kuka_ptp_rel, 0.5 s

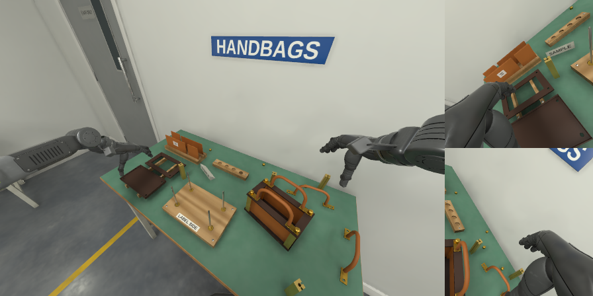R joints 122 80 -101 131 -111 71 -125, 422 -305 1104, 17 0 -98, 98 0 17, 96, tips 15 -12 123, 21 106 124, 4 106 125, -13 107 122, -28 104 102. L joints 93 65 -101 76 109 -46 -26, 559 408 943, 0 -1 -100, -87 49 -1, 96, tips 15 23 117, 21 -117 118, 4 -117 119, -12 -117 115, -28 -114 95. Torso joints 303. Base. Camera 95 4 1408, 79 4 -61, 4 -100 0

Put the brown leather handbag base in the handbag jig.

R: PTP_REL {A1 -0.20, A2 0.04, A3 -0.17, A4 0.08, A5 -0.27, A6 -0.19, A7 0.12}
L: PTP_REL {A1 -8.38, A2 -2.64, A3 0.59, A4 -5.54, A5 4.57, A6 6.04, A7 -7.34}
SET_torso({t1 1.5})
